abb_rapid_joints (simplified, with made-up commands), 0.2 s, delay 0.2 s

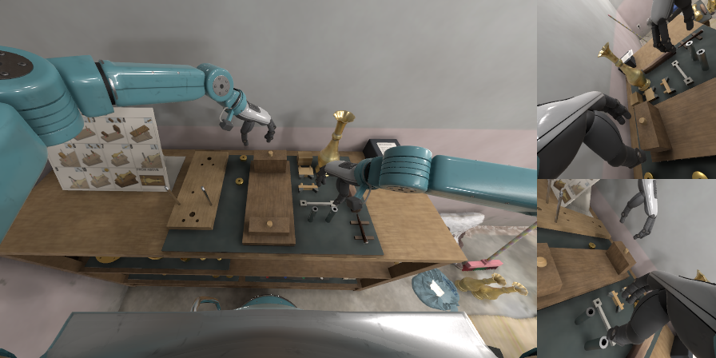R joints 74 60 -85 133 43 -64 56, 416 -174 153, 0 0 -100, 91 41 0, 57, tips 15 11 125, 24 83 126, 6 83 125. L joints 104 19 -111 72 110 -40 -22, 587 36 199, 10 9 -99, -39 92 4, 59, tips 15 -10 124, 24 -84 125, 6 -84 125. Torso joints 351. Base. Head 0 52. Camera 129 0 579, 61 0 -79, 0 -100 0
T_ROB_R: MoveAbsJ [73.9,60.0,-84.6,132.8,43.4,-64.4,56.2], v10, fine, tool0;
T_ROB_R: g_MoveTo 57.4;
T_ROB_R: Set_thumb [15.0,10.6,124.9];
T_ROB_R: Set_index [24.1,83.0,125.9];
T_ROB_R: Set_middle [6.1,83.1,125.3];
T_ROB_L: MoveAbsJ [103.8,18.6,-111.1,72.1,109.7,-40.4,-22.4], v10, fine, tool0;
T_ROB_L: g_MoveTo 58.8;
T_ROB_L: Set_thumb [14.7,-9.9,124.3];
T_ROB_L: Set_index [24.0,-83.7,125.4];
T_ROB_L: Set_middle [6.0,-83.7,124.8];
Set_torso [350.6];
Set_base [0.0,0.0,0.0];
Set_head [0.0,52.1];

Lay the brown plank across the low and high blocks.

T_ROB_R: MoveAbsJ [71.5,51.2,-84.6,128.7,36.4,-63.7,58.7], v200, fine, tool0;
T_ROB_R: g_MoveTo 59.6;
T_ROB_R: Set_thumb [15.1,9.2,124.8];
T_ROB_R: Set_index [24.1,83.8,125.8];
T_ROB_R: Set_middle [6.0,83.9,125.3];
T_ROB_L: MoveAbsJ [117.0,21.1,-123.8,83.4,100.0,-41.6,20.6], v300, fine, tool0;
T_ROB_L: g_MoveTo 59.7;
T_ROB_L: Set_thumb [14.8,-9.3,124.2];
T_ROB_L: Set_index [23.9,-84.1,125.4];
T_ROB_L: Set_middle [5.9,-84.0,124.8];
Set_torso [352.6];
Set_base [-0.1,0.0,0.0];
